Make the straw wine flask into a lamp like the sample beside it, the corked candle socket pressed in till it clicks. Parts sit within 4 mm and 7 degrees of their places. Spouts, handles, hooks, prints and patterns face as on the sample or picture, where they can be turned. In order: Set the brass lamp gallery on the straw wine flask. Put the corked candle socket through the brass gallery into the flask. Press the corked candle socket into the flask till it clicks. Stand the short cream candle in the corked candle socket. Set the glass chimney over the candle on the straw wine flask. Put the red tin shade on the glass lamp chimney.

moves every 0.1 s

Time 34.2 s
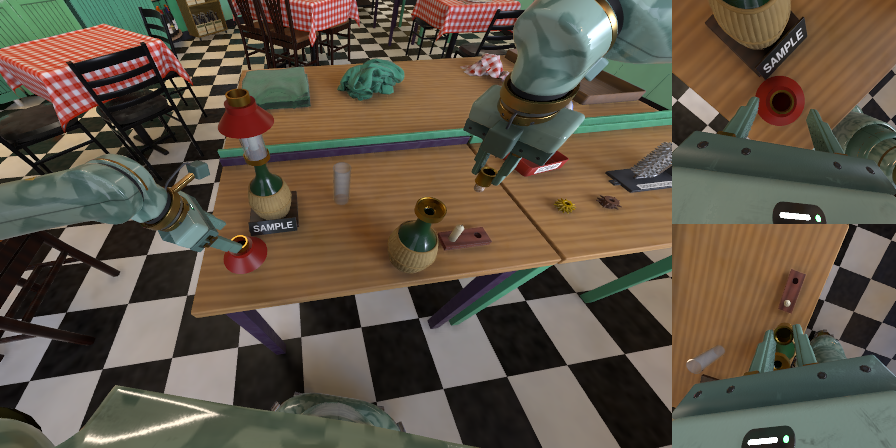C553 R565568328520597517565500424025e609505273 L444604322532591528566500425068e367545265

R452483484
R456500485500501500500
R463513487
R478520492
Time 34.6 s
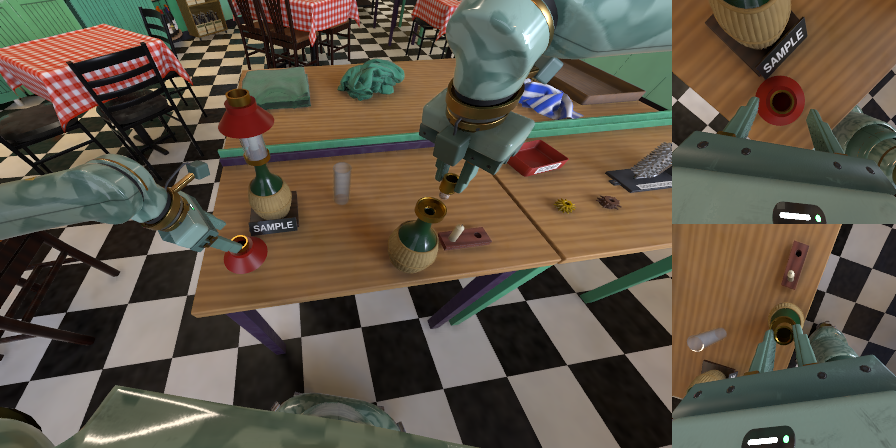C553 R547566322521596516563500422025e598502279 L444604322532591528566500425068e368545265

R492520497
R500513499
hold
hold
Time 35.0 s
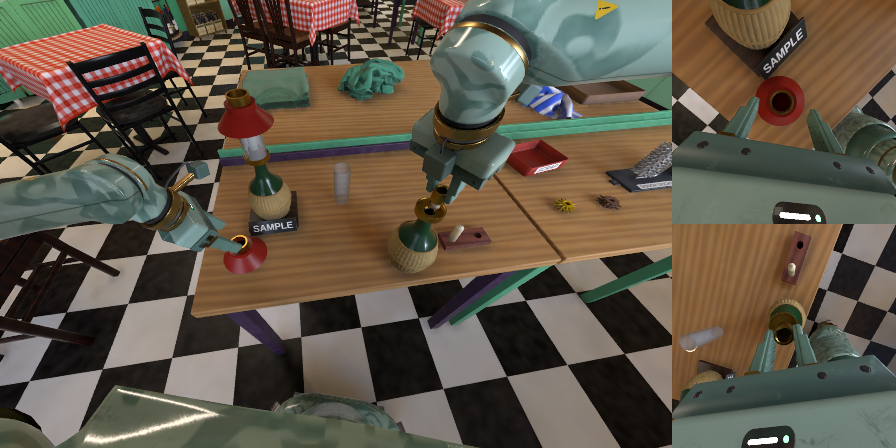C553 R544572321520597516563500422025e597505281 L444604322532591528566500425068e367545265

hold
R499504501
R497509502500501500500
R497510501
